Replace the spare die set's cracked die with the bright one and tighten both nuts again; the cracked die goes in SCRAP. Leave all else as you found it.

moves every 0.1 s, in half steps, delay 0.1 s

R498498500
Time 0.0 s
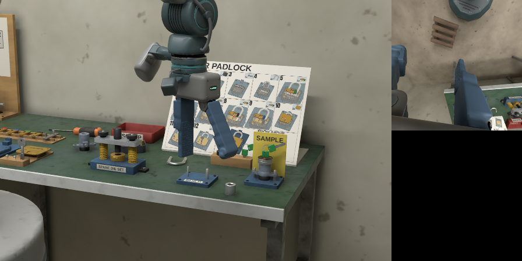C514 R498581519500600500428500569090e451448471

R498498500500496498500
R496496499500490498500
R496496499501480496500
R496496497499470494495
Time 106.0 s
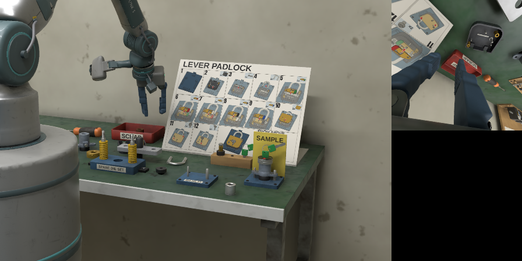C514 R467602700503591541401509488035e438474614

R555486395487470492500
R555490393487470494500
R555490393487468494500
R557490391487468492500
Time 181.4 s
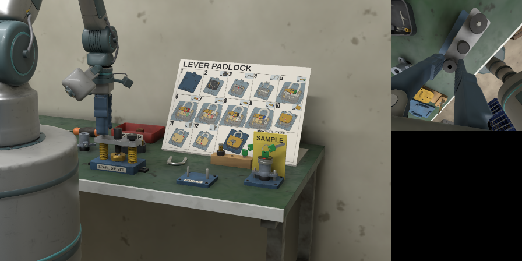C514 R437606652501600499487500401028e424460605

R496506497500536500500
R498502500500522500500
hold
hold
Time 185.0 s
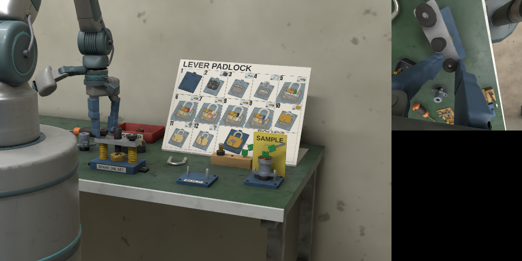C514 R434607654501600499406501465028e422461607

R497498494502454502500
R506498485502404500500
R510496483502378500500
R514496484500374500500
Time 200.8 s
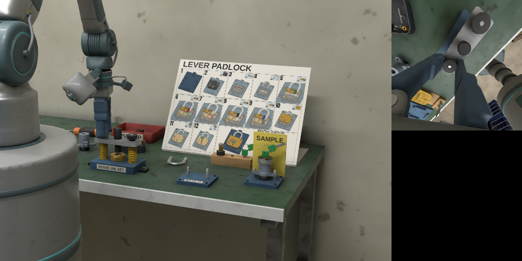C514 R437608652502600499474500403028e423461606

R485498506502626502500
R486498510504626503500
R488498511504618501510
R491498507504576501507
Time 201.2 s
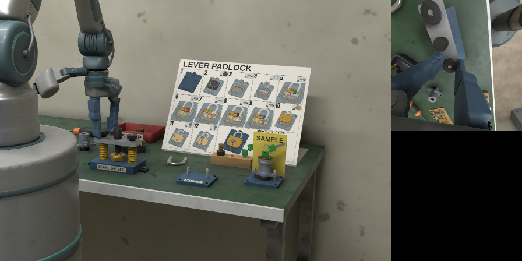C514 R434608654501600499409500458028e422461607

R494498501502522500500
R499496492502456502500
R506496485502404502500
R510496483500378500500
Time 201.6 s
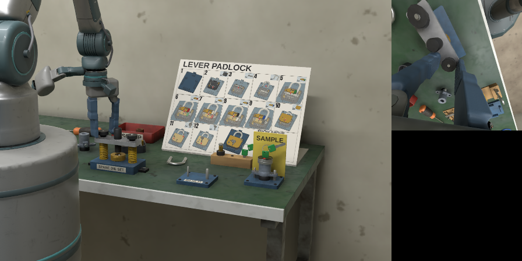C514 R434608653500600500426500433035e422461607

R514498486500374500500
R517498490500374500500
R519498493500374500500
R519498497500374498500
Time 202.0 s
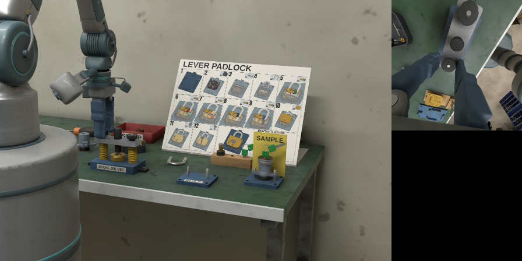C514 R437608651500600500494500400035e424461606

R518498502498374498500
R517498506498374498500
R513498508500382500489
R505498505500424500500
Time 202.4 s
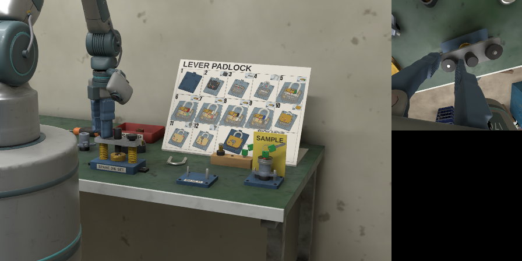C514 R440608653500600500573500432034e426461606

R499496504500470498500
hold
hold
R501496496500500500495
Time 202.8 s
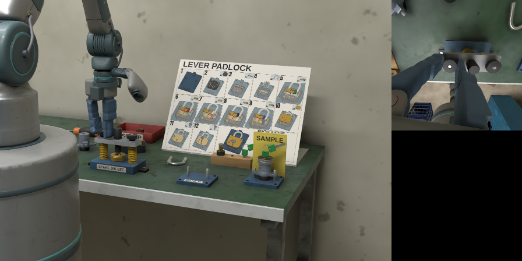C514 R440608654501600500582499442028e426462607

hold
hold
R495496493500550500500
R489496488502598500500
R485496490502624500500
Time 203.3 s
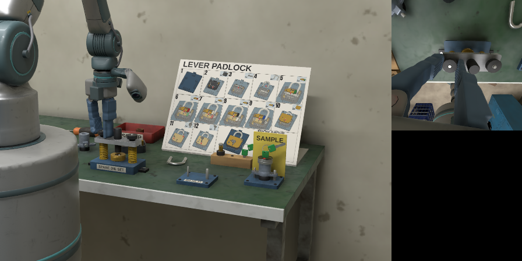C514 R440608653501600500567499426028e425461606

R485496492500626502500
R482496496499626504500
R484496500502626502500
R483496504502624502500
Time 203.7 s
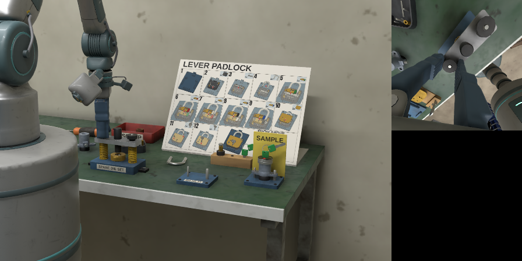C514 R437608652501600500485500401028e423461607

R485496506502624502500
R488496511504626503500
R490496511504618501510
R491496507504576501507
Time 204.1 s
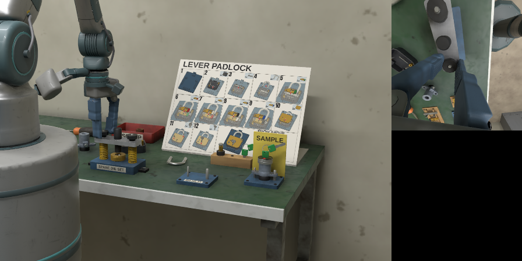C514 R434608654501600499414500449028e422462608

R494496501502522500500
R499496490502454502500
R506498485502404502500
R512498484500378500500
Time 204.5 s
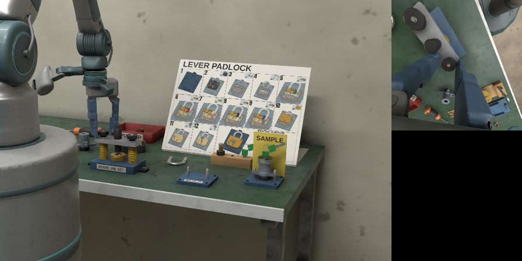C514 R433608654500600500413500450035e422461607

R514498486500374500500
R516496490500374500500
R519496493500374500500
R519498497498374498500
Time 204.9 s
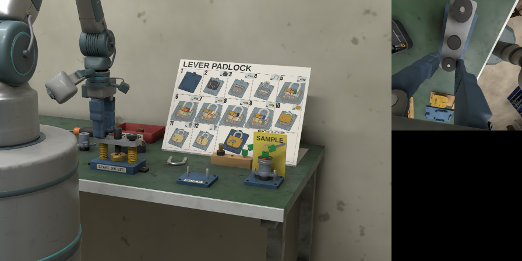C514 R436608652500600500483500401035e424460606

R518498500498374498500
R517498506500374500500
R515498508500382500489
R507498507500424498500
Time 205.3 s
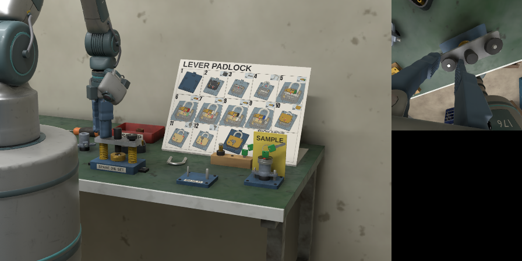C514 R440608653499600500573500432035e426461606

R497498504500478498500
R493496493500546500500
R489496488502596500500
R485496490500622500500
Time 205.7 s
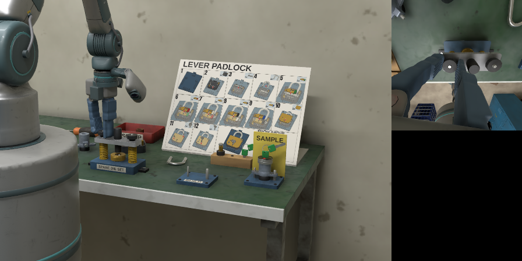C514 R440608653500600500567500426028e425461606

R483496492500626500495
R482496496500628500500
R482496500502626502500
R483496504502626502500
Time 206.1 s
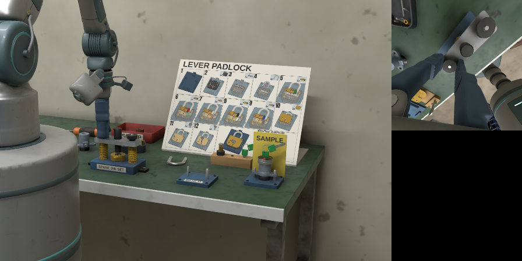C514 R437608652502600499485500401028e423461607

R483496508504626503500
R486496510504628501500
R488496513504618501510
R491496507502578500507
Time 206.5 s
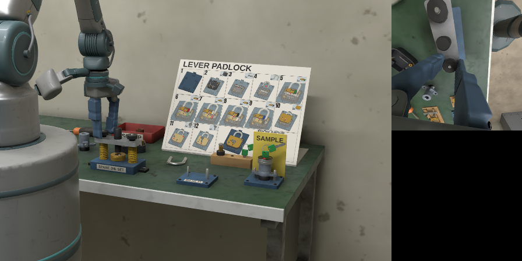C514 R434608654501600499414500449028e422461608

R492496501502524502500
R497498492502456502500
R506498485502404500500
R512498484502378500500
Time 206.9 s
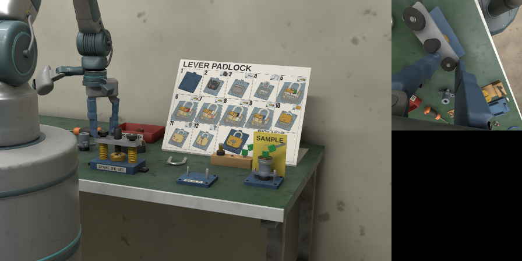C514 R433608654500600499413500451035e422461607

R514496486500374500500
R517498490498374500500
R519498495498374500500
R518498498500374500500
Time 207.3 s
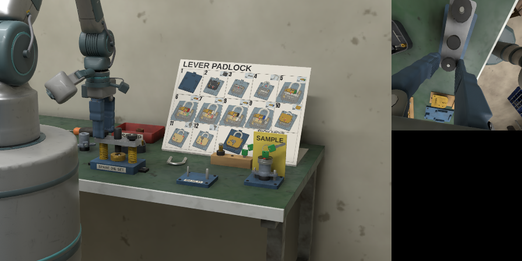C514 R436608652500600500483500401035e424461606

R518496500500374500500
R518498504500374498500
R515498508500382498489
R505498507500424498500
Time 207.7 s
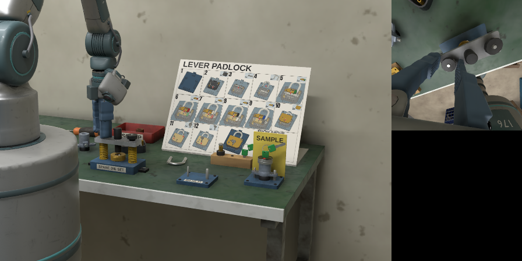C514 R440608653500600500566500425035e426462606

R499496504500470500500
hold
hold
hold
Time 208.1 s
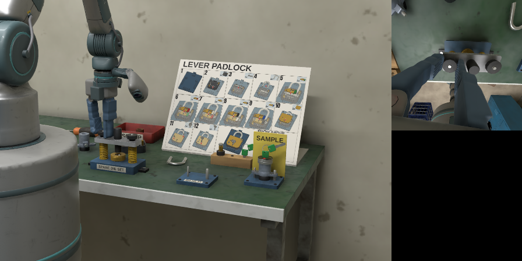C514 R440608654500600500582500442028e426462607

R498496498500500500495
hold
hold
R495496493500550500500
R491496489500598500500
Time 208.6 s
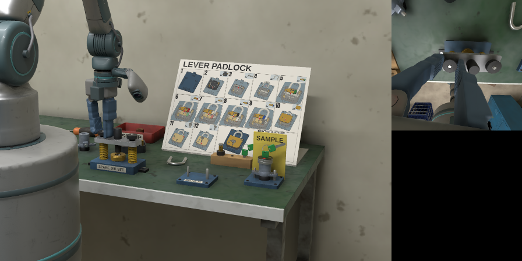C514 R440608654500600500580500441028e426462607

R487496488502624500500
R485496492500624500500
R482496496500626502500
R482496500502626502500
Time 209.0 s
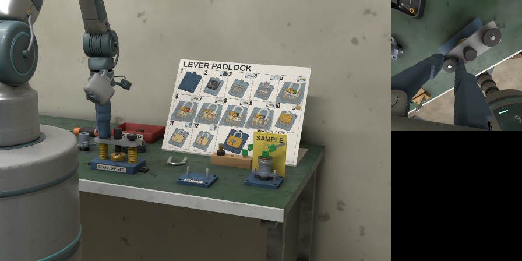C514 R438608652502600500507500400028e424461607

R484496502502626502500
R485496506502626502500
R489496509504626503500
R490496511504616503510
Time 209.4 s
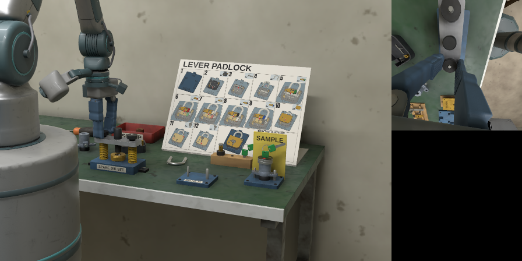C514 R435608653501600499427500432028e422461607

R491496507504576501507
R494496501502522500500
R499496490502456500500
R506498485500404502500
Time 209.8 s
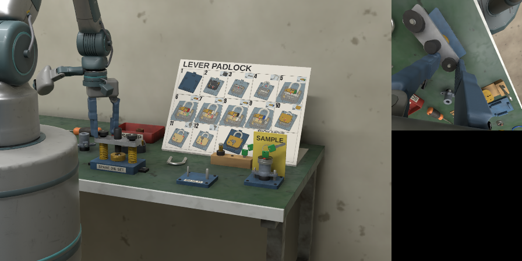C514 R433608654501600500409500459035e422461607

R512498484500378502500
R514498486500374500500
R517498490500374500500
R517498492500374500500
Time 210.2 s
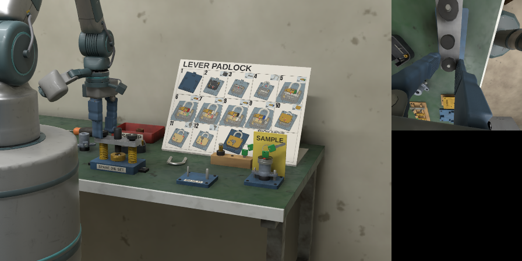C514 R435608652500600500462500408035e423461606

R518498498500374500500
R518496500500374498500
R518496504500374498500
R515498508500382498489
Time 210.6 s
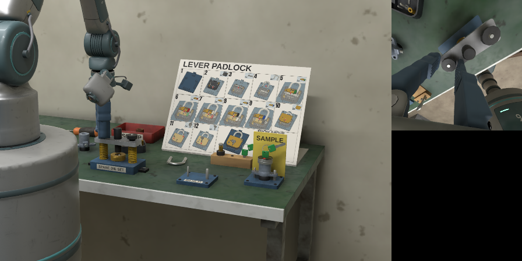C514 R440608652500600500557500418035e426461606

R507498507500424498500
R497498504500478498500
R493496495500544500500
R489496488500596500500
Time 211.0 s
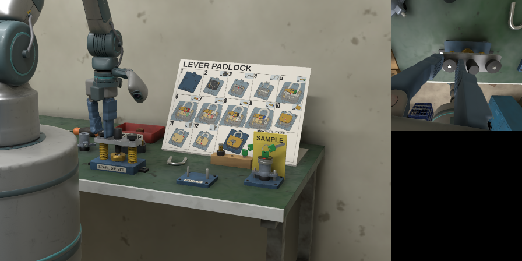C514 R440608653500600500574500433028e426462607

R486496488500622500500
R483496492500628500495
R482496496502628502500
R482496500502628502500
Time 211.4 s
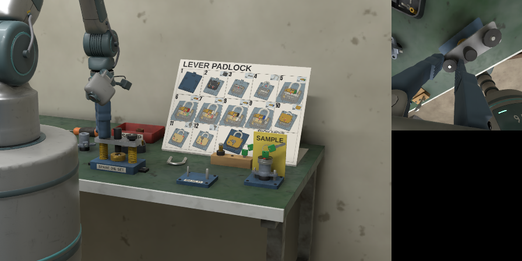C514 R438608652501600500508500400028e424461607

R484496502502626502500
R485496506502626502500
R487496508502626502500
R490496511504616501510
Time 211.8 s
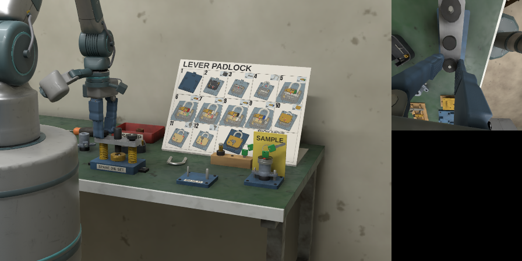C514 R435608653501600499427500432028e422461607

R491496507504576501507
R494496501504522501500
R499498492502454502500
R506498485500404502500
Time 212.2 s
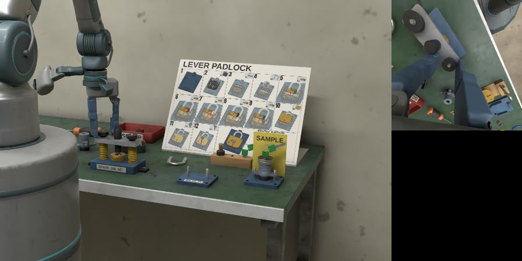C514 R433608654501600500406501466035e422461607

R512498484500378500500
R514498484500374500500
R518498488500374500500
R519496493498374500500
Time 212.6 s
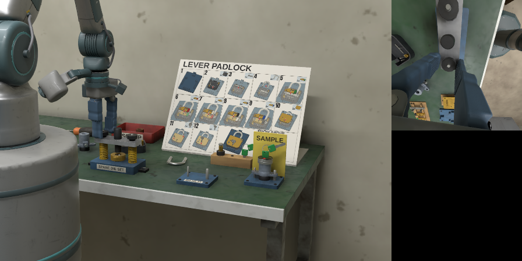C514 R435608652500600500462500407035e424461606

R518496498498374498500
R518498502500374498500
R517498506500374500500
R515498508500382500483
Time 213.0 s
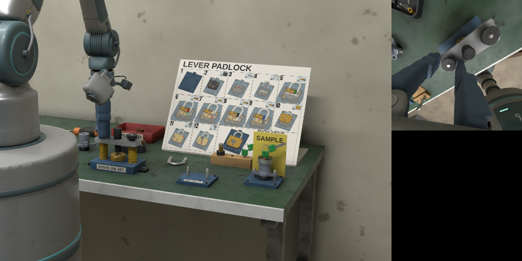C514 R439608652500600500548500412035e426461606

R505498507500424498500
R497498504500470498500
hold
hold
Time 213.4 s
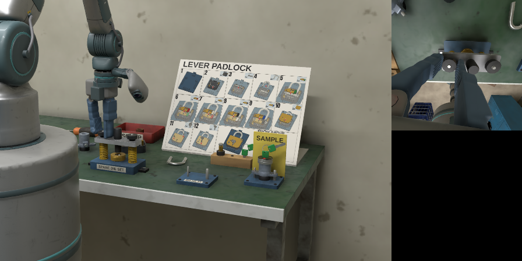C514 R440608654500600500582500442028e426462607

hold
hold
R497496494502534500500
R493496489502568500500
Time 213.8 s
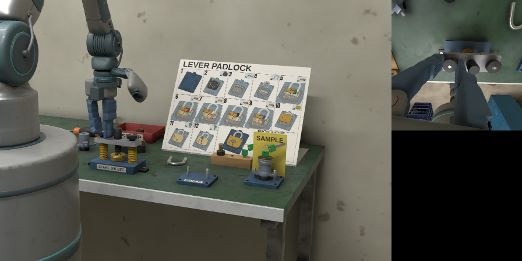C514 R440608653501600500572499430028e425462607

R491496489502586500500
R489496490500586502500
R489496492500586502500
R489496494502582502500
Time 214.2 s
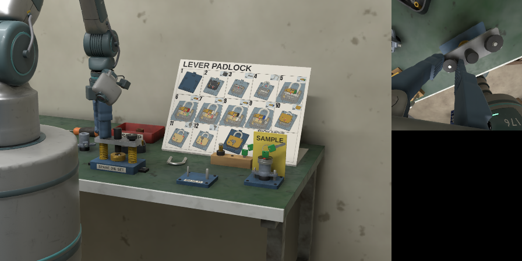C514 R438608652501600500527499404028e424461607

R491496495502568502500
R492496497502552502500
R492496497502544502500
R494496497502542502500
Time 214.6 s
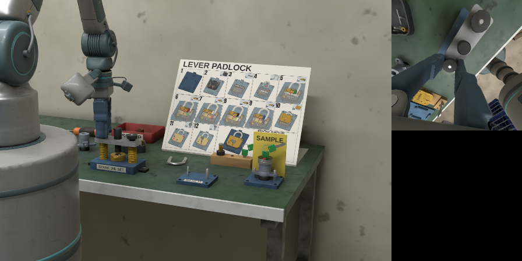C514 R437608652501600499486500401028e424461607

R494496497502542500500
R494496499502540500500
R494496499502540500500
R494496499502542500500
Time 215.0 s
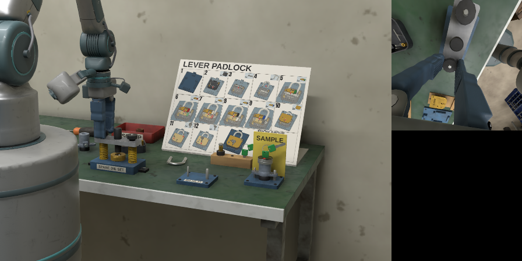C514 R436608652501600499459500409028e423461607

R494496499502542500500
R494496499502542500500
R500498498500496500500
hold
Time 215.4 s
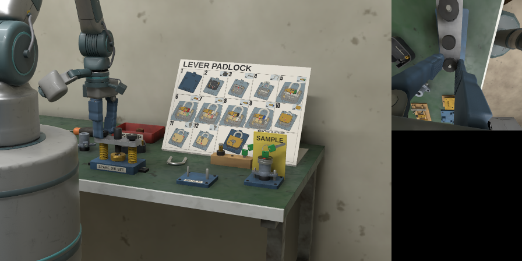C514 R435608653501600499443500418028e423461607

R503498496
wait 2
R501498496500498500510
R501498496500498500509
hold
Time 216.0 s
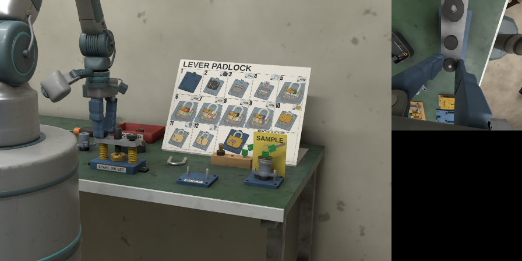C514 R435608653501600499448499415030e423461607

hold
R500496498
R499482496
R501466494502500498500
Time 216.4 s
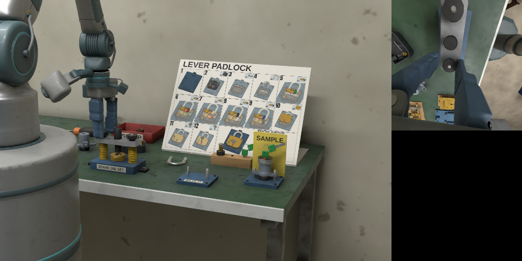C514 R435608652501600499448499415037e423461606

R519452491506506497500
R544444488513512496504
R565434485519518493500
R573426482523522491509
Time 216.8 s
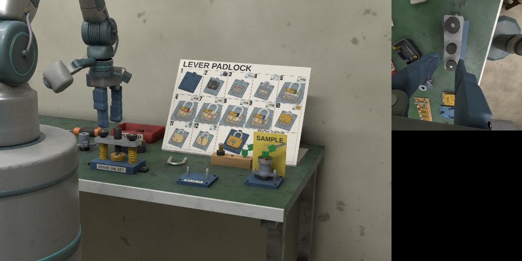C514 R443597651504600507442508419038e424453596

R575422482526524489500
R577422482524524489504
R577424484524524489500
R577424484524524489500
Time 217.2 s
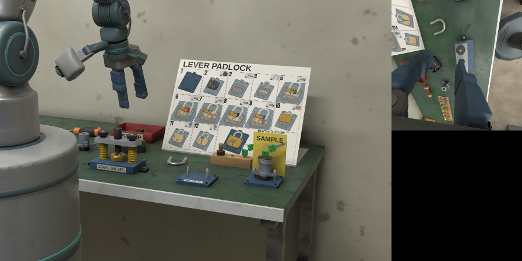C514 R458582648513596523431525433050e424444580

R573428484524524489500
R569434483521522491500
R556452486515516494500
R540468489509510495500
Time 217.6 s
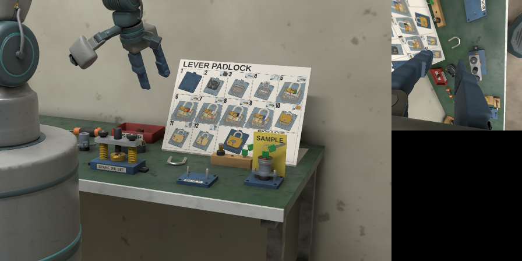C514 R472569645522591535424538448050e423440568

R521484493
hold
R500498498
hold
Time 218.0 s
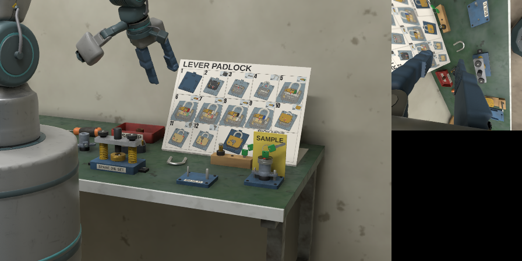C514 R475567644524590535423540450050e423440567

hold
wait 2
R496498497
hold
hold
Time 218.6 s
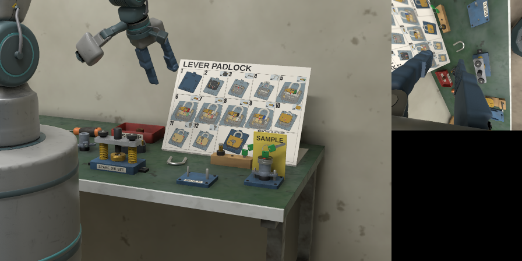C514 R475567644524590535423540450050e423440567

hold
hold
hold
hold
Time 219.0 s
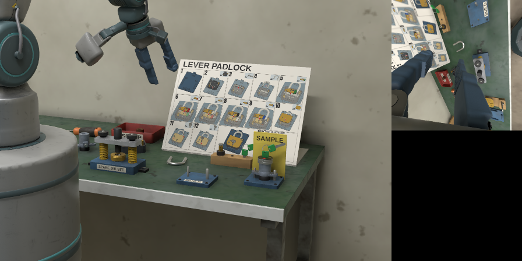C514 R475567644524590535423540450050e423440567

hold
hold
hold
hold
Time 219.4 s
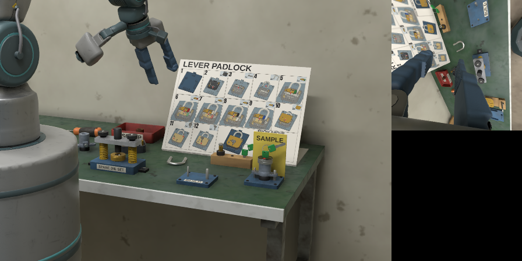C514 R475567644524590535423540450050e423440567

done
